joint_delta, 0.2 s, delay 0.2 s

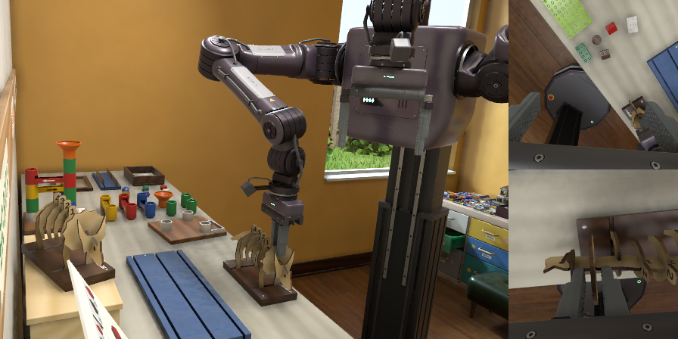R joints 90 29 -120 115 -63 -12 12, 356 -104 123, 0 0 -100, -34 -94 0, 16. L joints 150 28 -137 114 -59 42 -165, 442 159 413, 0 0 -100, 50 -87 0, 110. Torso joints 793. Camera 1110 506 512, -71 -67 -21, -69 72 7

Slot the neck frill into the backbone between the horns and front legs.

R552519519543469541525500 L502501503498494504497500 T497
